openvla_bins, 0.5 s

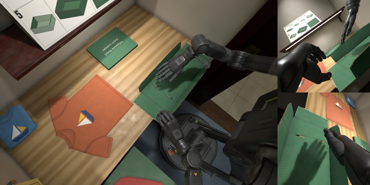R 204 -106 884, 0 33 95, -89 43 -14, 29, tips 55 104 74, 27 144 97, 5 153 102, -18 145 98, -40 123 85. L 132 125 766, -37 -33 87, 30 84 45, 42, tips 15 -18 125, 21 -75 126, 4 -76 125, -13 -76 122, -27 -77 110. Base. Camera 857, 6 -35 -93

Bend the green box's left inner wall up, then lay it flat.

124 156 157 134 120 97 78 128 128 128 128 128 128 128 128 128 128 128 128 128 128 128 128 146 177 148 118 133 111 128 128 128 128 128 128 128 128 128 128 128 128 128 128 128 128 128 128
